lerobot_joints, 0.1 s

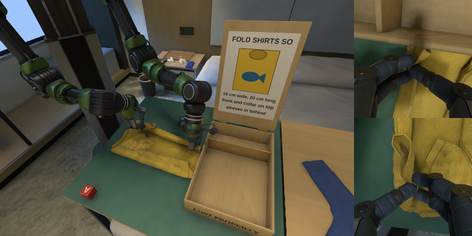R joints -32 22 77 55 -99 87, 462 163 90, -7 26 -96, 66 -71 -24, 0, tips 0 -4 141, 12 8 145, -12 7 145. L joints 13 28 67 24 -81 119, 641 326 51, -14 15 -98, 66 -72 -21, 0, tips 0 4 141, 12 -7 145, -12 -7 144. Torso joints 662. Base. Camera 1047 95 607, -69 28 -66, 43 90 -7
{"right_j1.pos": -31.8, "right_j2.pos": 22.2, "right_j3.pos": 77.2, "right_j4.pos": 55.0, "right_j5.pos": -98.9, "right_j6.pos": 86.6, "right_grip.pos": 0, "right_thumb_x.pos": 0.0, "right_thumb_y.pos": -3.8, "right_thumb_z.pos": 141.3, "right_index_x.pos": 11.5, "right_index_y.pos": 7.5, "right_index_z.pos": 145.0, "right_middle_x.pos": -11.5, "right_middle_y.pos": 7.4, "right_middle_z.pos": 144.6, "left_j1.pos": 12.5, "left_j2.pos": 28.3, "left_j3.pos": 67.0, "left_j4.pos": 24.2, "left_j5.pos": -81.0, "left_j6.pos": 119.4, "left_grip.pos": 0, "left_thumb_x.pos": 0.0, "left_thumb_y.pos": 4.1, "left_thumb_z.pos": 141.3, "left_index_x.pos": 11.5, "left_index_y.pos": -6.9, "left_index_z.pos": 144.6, "left_middle_x.pos": -11.5, "left_middle_y.pos": -7.1, "left_middle_z.pos": 144.3, "t1.pos": 661.9, "forward.pos": 0.0, "left.pos": 0.0, "turn_left.pos": 0.0}

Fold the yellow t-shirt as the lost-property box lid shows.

{"right_j1.pos": -29.1, "right_j2.pos": 23.6, "right_j3.pos": 72.4, "right_j4.pos": 56.7, "right_j5.pos": -100.2, "right_j6.pos": 83.1, "right_grip.pos": 0, "right_thumb_x.pos": 0.0, "right_thumb_y.pos": 9.2, "right_thumb_z.pos": 134.2, "right_index_x.pos": 11.5, "right_index_y.pos": -6.1, "right_index_z.pos": 138.9, "right_middle_x.pos": -11.5, "right_middle_y.pos": -5.7, "right_middle_z.pos": 138.4, "left_j1.pos": 11.8, "left_j2.pos": 29.2, "left_j3.pos": 65.0, "left_j4.pos": 22.9, "left_j5.pos": -80.4, "left_j6.pos": 119.8, "left_grip.pos": 0, "left_thumb_x.pos": 0.0, "left_thumb_y.pos": -8.5, "left_thumb_z.pos": 134.7, "left_index_x.pos": 11.5, "left_index_y.pos": 6.1, "left_index_z.pos": 138.5, "left_middle_x.pos": -11.5, "left_middle_y.pos": 5.0, "left_middle_z.pos": 138.8, "t1.pos": 661.9, "forward.pos": 0.0, "left.pos": -0.1, "turn_left.pos": 0.0}
